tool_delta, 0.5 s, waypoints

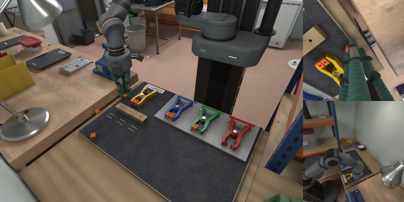R -151 501 650, 0 100 0, -86 0 50, 22. Base. Camera 529, -4 65 76, 100 7 0

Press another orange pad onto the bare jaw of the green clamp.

R510475465483505476488 B500500500
